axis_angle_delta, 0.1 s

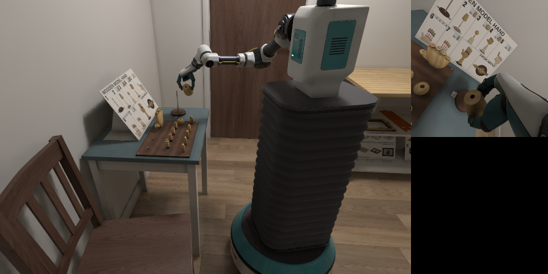R 460 -510 903, 1 -6 -100, 96 -29 3, 43, tips 15 13 125, 24 71 125, 6 72 126, -10 42 56, -22 42 51. Base. Camera 537 874 1366, -11 -86 -50, -99 14 -2

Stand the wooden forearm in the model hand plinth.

position: 0.8 -0.5 0.7; rotation: 0.85 -0.27 -0.44 9.0; gripper: 2.8; thumb: 0.0 2.2 -0.4; index: -0.1 -1.0 -0.2; middle: 0.0 -1.2 -0.3; ring: 0.0 0.1 0.0; little: 0.1 -0.1 0.0
base: 0.0 0.0 0.0
